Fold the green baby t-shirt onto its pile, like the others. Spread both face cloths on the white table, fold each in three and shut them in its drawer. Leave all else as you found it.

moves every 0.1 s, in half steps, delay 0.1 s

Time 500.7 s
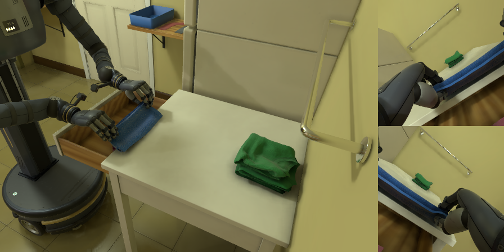C538 R438647422565572476568431475005t516540623i521559625m504560625r488554622l473556609e339605381 L461647467559573464438569537004t516460623i520441625m504441625r488447622l473444609e389633570

R481492534503498512500e510496501 L482492531507500510500
R479492536505500512500e512498503 L481492536507500511500
R479494536505500510500e511504507 L479494538505500510500
R479498538503500510500e511508509 L479498538505500510500
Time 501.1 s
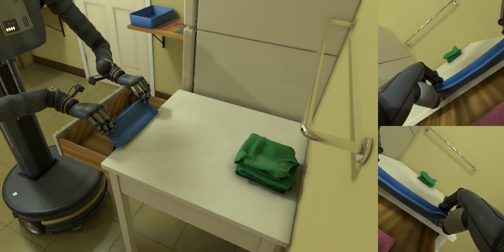C538 R434645429557579479574439472005t516539623i521559625m504559625r488554622l473556609e342605382 L456645475552579468432561541004t516461623i520441625m504441625r488447622l473444609e390629579

R479504538503500510500e511510513 L479502538505500508500
R479508540503500508500e511514517 L479508538505500508500
R479516540503500508500 L479514540505500508500
R479520542503500508500 L479522542504500506500
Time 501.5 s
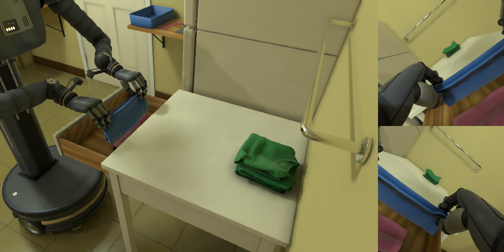C538 R429646438552583481578444471005t516539623i521558625m504559625r488554622l473556609e344608386 L451646483547583471429555543004t516461623i520441625m504442625r488447622l473444609e388626587

R481524540502500506500 L481524540504500506500
R481528536502500506500 L481526536502500506500
R484526527502500506500 L484526527502500506500
R488526521 L490526523
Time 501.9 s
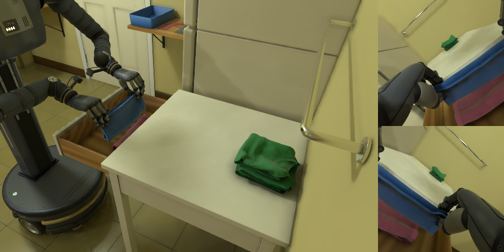C538 R425652446548586482581449470005t516539623i521558625m504559625r488554622l473556609e345613390 L447652492543586473426551544004t516461623i520442625m504442625r488447622l473444609e384624595

R491524517502500502500e505510514 L491526517502500502500
R493524515502500504500 L493524515502500504500
R495524512 L495524512502500504500
R495524510500500504500 L495524510e496498506
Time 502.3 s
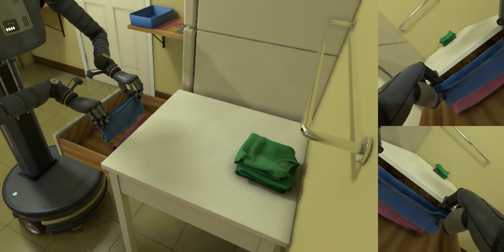C538 R423657450546587483582451470005t516539623i521558625m504559625r488554622l473556609e345616393 L445657495541587474425549545004t516461623i520442625m504442625r488447622l473444609e382623597

R496522506 L494524506502500502500
R496522506 L496522506
R498522504 L498520504
R498518504502500502500 L498518502
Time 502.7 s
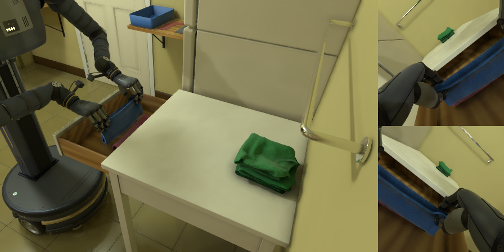C538 R422662451545588483582452469005t516539623i521558625m504559625r488554622l473556609e345617395 L444662497540588475425547546004t516461623i520442625m504442624r488447622l473444609e381623597

R498516502 L498518502
R500516500 L498516502500500502500
R500510500
L500502500
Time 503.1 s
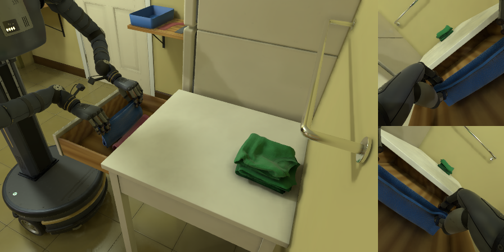C538 R422666452544588484583453469005t516539623i521558625m504559625r488554622l473556609e345619396 L444666497540588475424547546004t516461623i520442625m504442624r488447622l473444609e380624597

hold
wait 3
R496506500 L498506502502502500500
R494512500498498502500e502498500 L496512504
R494514502500498504500e504496500 L496514504502502502500
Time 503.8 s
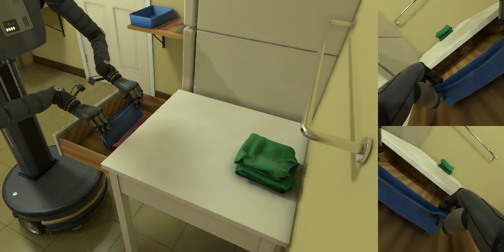C538 R421667452544588484583453469005t516539623i521558625m504559625r488554622l473556609e344619396 L443667498540589476425546546004t516461623i520442625m504442624r488447622l473444609e380624597

R494512502502500506500 L496512502502500504500
R494512502503500508500t500511496 L496512504504500506500
R494510502503500508500 L494512504505500508500
R492508503503500508500 L492510505505500508500
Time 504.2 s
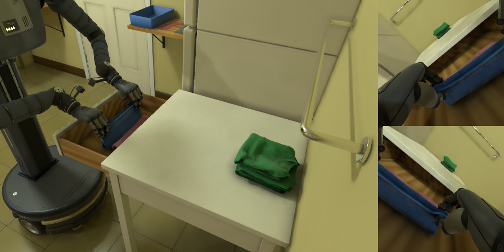C538 R420670453540591485585458469005t516539623i521558625m504559625r488554622l473556609e345619396 L442670499536590478423543548004t516461623i520442625m504442624r488447622l473444609e380624597

R490508503503500510500 L490508505507500510500
R488508505503500512500 L490508505507500511500
R488510505505500514500 L490508505507500511500
R488508505505500514500 L488508505507500511500
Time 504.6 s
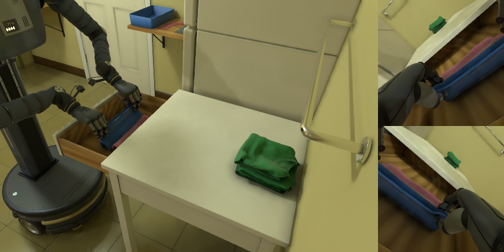C538 R418672454534593487588464469005t516539623i521558625m504559625r488554622l473556609e344619396 L440672499530593481421536549004t516461623i520442625m504442624r488447622l473444609e382623597

R488508505505500514500 L488506505507500511500
R490508505505500514500 L490506507507500511500
R490508505505500514500 L490508507509500511500
R490506505505500514500 L490508505509500513500
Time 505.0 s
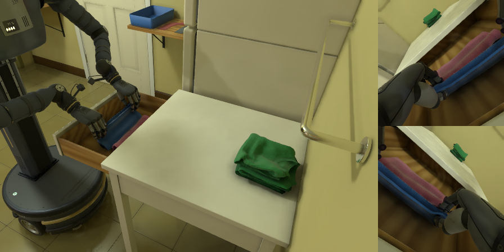C538 R415674455523597491591476467005t516539623i521558625m504559625r488554622l473556609e345619396 L437674501521597487418525551004t516461623i520442625m504442624r488447622l473444609e385621597

R490506503505500514500 L492506505507500513500
R492508503505500514500 L492508505507500513500
R492508503505500514500e510494499 L492508503509500513500e520494494
R494508502505500514500 L492508503509500513500e521494492
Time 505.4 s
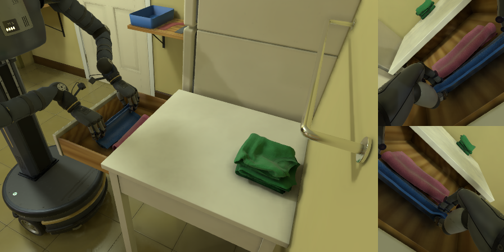C538 R413676456514599495593485466005t516539623i521558625m504559625r488554622l473556609e345619396 L435676502513599492416515552004t516461623i520442625m504442624r488447622l473444609e387621597

R494508502505500516500 L494508504509500511500
R494508502505500516500 L494508504509500513500
R494506502505500514500 L496508502507500513500
R496508502505500514500 L496508502507500513500
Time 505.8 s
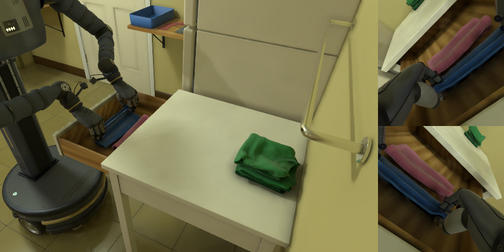C538 R411678457502600499594498466005t516538623i521558625m504559625r488554622l473556609e347618396 L433678503502600499415502553004t516461623i520442625m504442624r488447622l473444609e392620595

R498508500505500514500 L496506502509500511500
R498504500503500510500 L498504500507500508500
hold
hold
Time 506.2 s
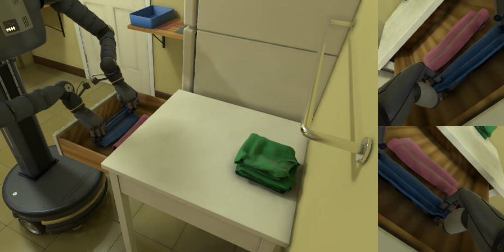C538 R410679458493600502594507466005t516538623i521557625m504558624r488554622l473556609e348617396 L432679503494600504415493553004t516461623i520442625m504442624r488447622l473444609e394620593

hold
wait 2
R498500500t500509497i499494498 L498500502t500490497i500507498
R496500500t500508498i499495499m500498500 L494500504498500502500t500497499i500502499m500499500r500495500l500496501
R494500500t500504499i499497499m500499500r500502500l499502500 L494500504t499504501i500497500m500496501r500492500l500492501
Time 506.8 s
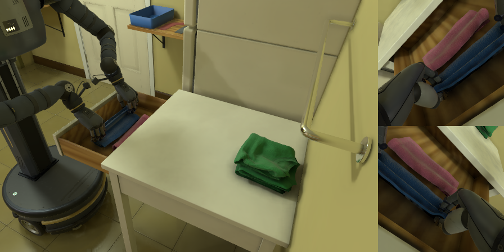C538 R410679458493600502594507466005t516538623i521558625m504558625r488554622l473556609e347617396 L432679504494600504415493553005t516462623i521442625m504442624r488446622l473444609e393620593

R494500500500500502500t499498500i500502500m500503500r500507500l500506500 L496498504t499507501i500495500m500495501r500492500l499491500
R494500500t499491500i500508500m500507500r500511500l500508500 L496498502502500502500t499511501i500492500m500492501r500491500l500491500
R496500502t499494500i500505500m500504500r500507500l500507500 L496498502i500495500m500496500r500495500l500495500
R496500502502500502500t499488500i500510500m500508500r500509500l500510500 L496498500t500508500i500494500m500494500r500493500l500494500
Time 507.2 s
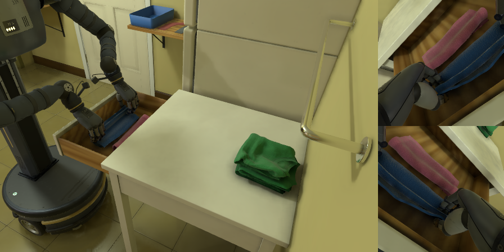C538 R408679458493600502594508466017t515531624i521563625m504564625r488563622l473563609e347617396 L431679504493600504415492553022t515472624i521434625m504434625r488436622l472433609e393619594

R496498502t500494500i500504500m500504500r500505500l500507500 L496498502t500503500i500497500m500497500l500496500
R496498502t500492500i500507500m500507500r500508500l500509500 L496498502502500502500t500504500i500495500m500495500r500494500l500494500
R496498500500500502500t500497500i500503500r500504500l500505500 L496498502
R496498500500500504500t500495500i500505500m500505500r500506500l500506500 L498498500500500504500t500505500i500495500m500495500r500495500l500495500
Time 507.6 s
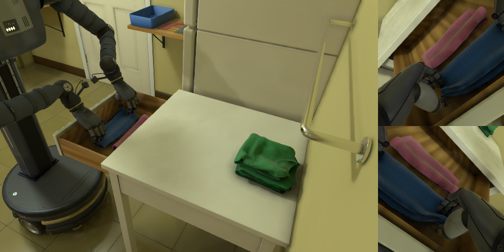C538 R407679458491600503594509466032t515523624i521570625m504570625r488571622l473573609e347617396 L430679505492600505416490553032t515476624i521429625m504430625r488429622l472427610e393619594

R498496500502500504500i500504500m500504500 L498498502
R498496502t500496500i500504500m500504500r500504500l500504500 L498496502502500502500t500504500i500496500m500496500r500496500l500496500
R498496500500500502500t500496500i500503500r500503500l500503500 Lt500503500m500497500r500497500l500497500
R498496500 L498496500
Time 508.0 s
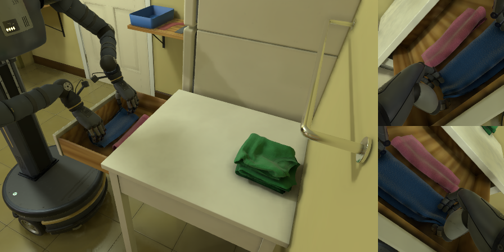C538 R407678458489599504593511466040t515520624i521574625m504575625r488575622l473577609e347617396 L430678505490599506416489553040t515480624i521425625m504426625r488425622l472423610e394619594

R500496500m500501500 L498496500t500502500i500499500r500498500
R500494500i500501500 L500494500m500499500r500499500l500499500
R498490500500500498500m500501500r500501500l500501500 L500490500i500499500
R498488500 L498488500498500498500
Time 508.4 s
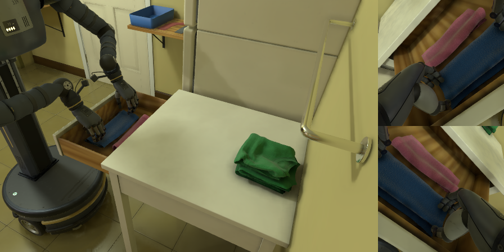C538 R407677458489599504593511466044t515517624i521576625m504576625r488576622l473579610e347617395 L429677505490599506416488553043t515483624i521424625m504424625r488423622l472421610e394618594

R498488500500500498500 L498488500
R498486500498500496500e506492496 L498486502498500496500
R500486500498500496500 L500486502
R500492500
